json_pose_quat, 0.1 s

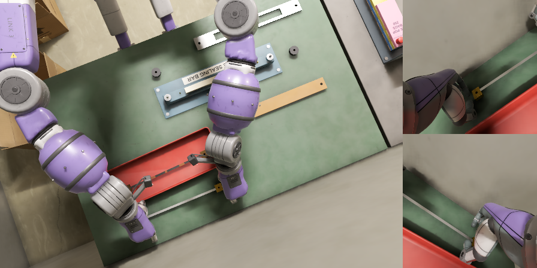R 740 -194 18, -3 1 -100, 100 0 -3, 21, tips 18 21 106, 17 72 107, 6 43 74, -10 40 66. L 739 51 -6, 0 0 -100, -100 1 0, 3, tips 18 -34 104, 19 -60 105, 6 -43 70, -10 -40 62. Base. Camera 649 -2 933, -8 4 -100, 38 92 1
{"right": {"position": [0.740, -0.194, 0.018], "rotation": [0.015, -0.706, -0.708, 0.010], "gripper": 0.021, "thumb": [0.018, 0.021, 0.106], "index": [0.017, 0.072, 0.107], "middle": [0.006, 0.043, 0.074], "ring": [-0.010, 0.040, 0.066]}, "left": {"position": [0.739, 0.051, -0.006], "rotation": [0.001, -0.704, 0.710, -0.002], "gripper": 0.003, "thumb": [0.018, -0.034, 0.104], "index": [0.019, -0.060, 0.105], "middle": [0.006, -0.043, 0.070], "ring": [-0.010, -0.040, 0.062]}, "base": [0.000, 0.000, 0.000]}

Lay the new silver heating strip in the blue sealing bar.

{"right": {"position": [0.741, -0.194, 0.016], "rotation": [0.010, -0.706, -0.708, 0.006], "gripper": 0.022, "thumb": [0.017, 0.021, 0.107], "index": [0.017, 0.072, 0.108], "middle": [0.007, 0.043, 0.074], "ring": [-0.010, 0.040, 0.065]}, "left": {"gripper": 0.000, "thumb": [0.018, -0.036, 0.104], "index": [0.019, -0.057, 0.105], "middle": [0.006, -0.043, 0.067], "ring": [-0.010, -0.040, 0.059]}}
